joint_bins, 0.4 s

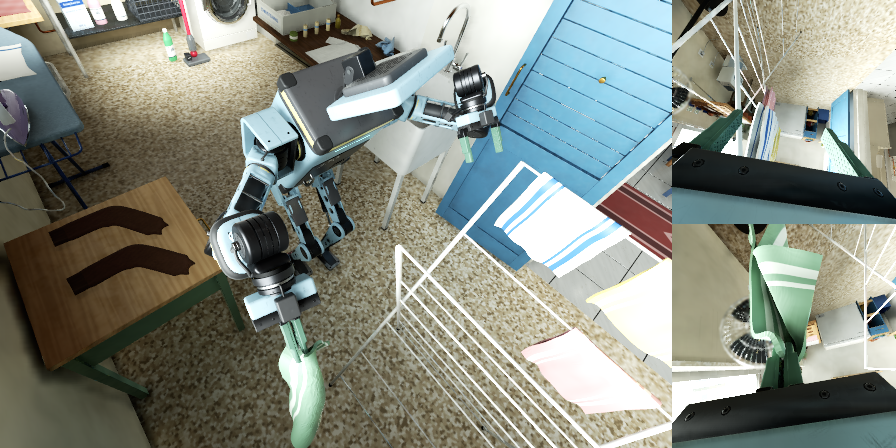R joints 111 52 -22 79 47 -99 10, 621 -546 1221, 75 -16 -65, 20 98 0, 3. L joints 111 40 -32 127 67 -114 52, 490 209 1190, 75 -16 -65, 20 98 -1, 110. Torso joints 379. Base. Camera 739 -641 1806, -40 43 -81, 63 77 10

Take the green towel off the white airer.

128 128 128 126 128 129 127 0 128 127 127 127 127 128 128 255 128 90 166 128
